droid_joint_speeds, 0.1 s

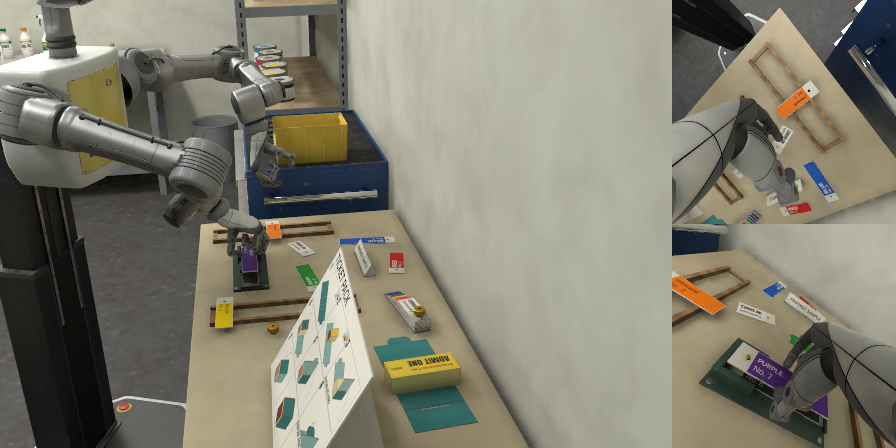R joints 78 16 -118 118 16 -76 127, 424 110 44, 0 5 -100, 94 35 2, 19, tips 16 26 122, 18 75 124, 7 49 68, -12 47 61. L joints 35 80 -42 129 -113 75 77, 471 328 190, 78 17 -60, 54 30 78, 28, tips 15 -20 122, 16 -81 124, 7 -47 80, -11 -43 71. Torso joints 844. Base. Camera 1031 -1451 856, -21 89 -40, 98 22 -2

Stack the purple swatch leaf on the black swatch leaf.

[-0.14, -0.04, -0.06, -0.16, -0.11, 0.06, -0.01, 0.97, 0.000, 0.000, 0.000, 0.000, 0.000, 0.000, 0.000, 0.000, 0.000, 0.000, 0.000, 0.000, 0.00, 0.00, 0.00, 0.00, 0.00, 0.00, 0.00, 0.73, 0.000, 0.000, 0.000, 0.000, 0.000, 0.000, 0.000, 0.000, 0.000, 0.000, 0.000, 0.000, 0.000, 0.000, 0.000, 0.00]
